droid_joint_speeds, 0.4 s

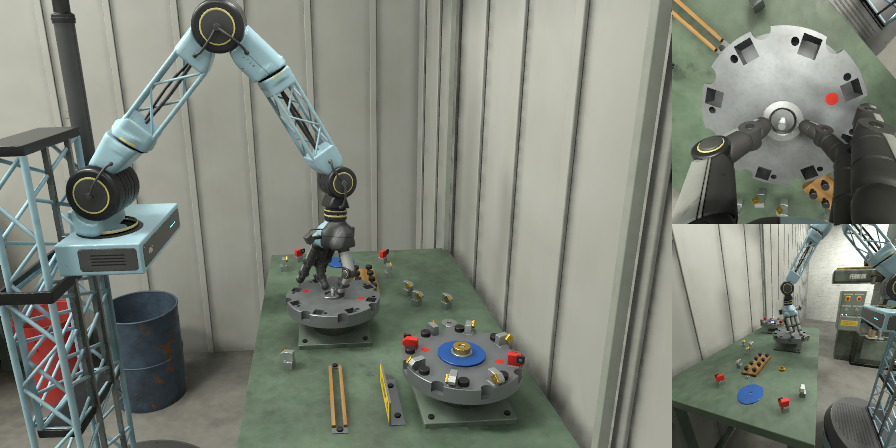R joints 5 36 10 116 -22 35 -108, 624 -1 984, -7 -11 -99, -65 76 -4, 37, tips 0 -30 176, 30 102 174, 0 31 178, -30 102 174. Torso joints 624. Base. Camera 631 -1371 1595, 0 95 -31, 100 -1 -3

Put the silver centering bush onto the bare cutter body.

[0.00, 0.00, 0.00, 0.01, -0.01, -0.04, 0.01, 0.85, 0.000, 0.000, 0.000, 0.000, 0.000, 0.000, 0.000, 0.000, 0.000, 0.000, 0.000, 0.000, 0.000, 0.000, 0.000, 0.000]
